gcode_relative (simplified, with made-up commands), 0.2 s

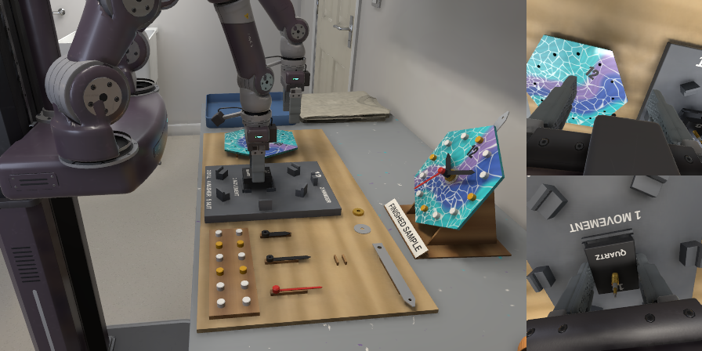R 356 26 70, 1 0 -100, 0 100 0, 55. L 475 240 140, 0 0 -100, 0 -100 0, 94. Base. Camera 262 -889 530, 11 88 -46, 99 -12 0

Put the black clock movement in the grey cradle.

T1 G91 G1 X0.4 Y-0.7 Z-0.5 A0.0 B0.3 C0.0 S44.8
